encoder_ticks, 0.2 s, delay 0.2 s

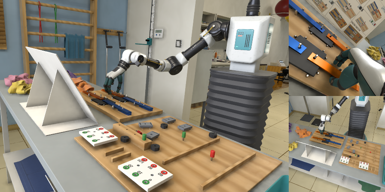R joints 25 38 79 33 -65 2, 543 -516 45, 1 -4 -100, 99 -16 1, 38, tips 15 20 124, 24 73 126, 6 74 126, -10 41 63, -22 40 57. Torso joints 332. Base. Camera 1328 350 315, -75 -61 -24, -64 76 7
2329,2485,2946,2419,1303,2069,38,15,20,124,24,73,126,6,74,126,-10,41,63,-22,40,57,332,0,0,2048

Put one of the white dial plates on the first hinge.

2366,2449,3014,2329,1201,2172,91,15,-7,124,24,99,125,6,100,126,-10,40,66,-22,40,58,332,0,0,2048
